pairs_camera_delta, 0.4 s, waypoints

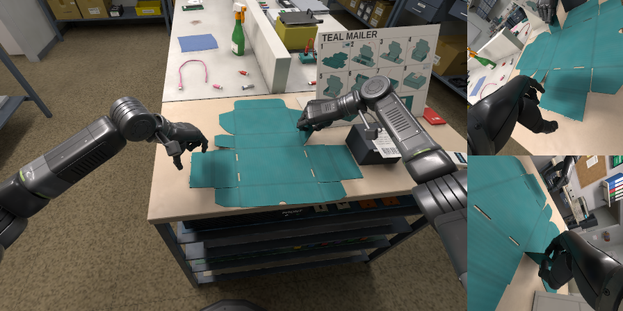R 235 -84 738, -15 32 93, -99 -5 -14, 0, tips 18 36 106, 19 51 108, 6 45 68, -10 40 60, -21 39 54. L -117 6 645, 0 65 76, -70 54 -47, 48, tips 15 -4 124, 15 -89 125, 6 -44 75, -10 -41 66, -21 -39 60. Base. Head 0 48. Camera 542, 0 -65 -76

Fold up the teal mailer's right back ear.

R: position x=-1 y=-1 z=+0 rotation rx=+0.0 ry=+0.0 rz=+0.1 thumb thumb_x=+1 thumb_y=+9 thumb_z=-4 index index_x=+2 index_y=-8 index_z=-5 middle middle_x=+0 middle_y=+0 middle_z=-3 ring ring_x=+0 ring_y=+1 ring_z=-3 little little_x=+0 little_y=+0 little_z=-2 | L: position x=+0 y=+0 z=+0 thumb thumb_x=+0 thumb_y=+0 thumb_z=+0 index index_x=+0 index_y=+0 index_z=+0 middle middle_x=+0 middle_y=+0 middle_z=+0 ring ring_x=+0 ring_y=+0 ring_z=+0 little little_x=+0 little_y=+0 little_z=+0 | base forward=+0 left=+0 turn_left=+0.0
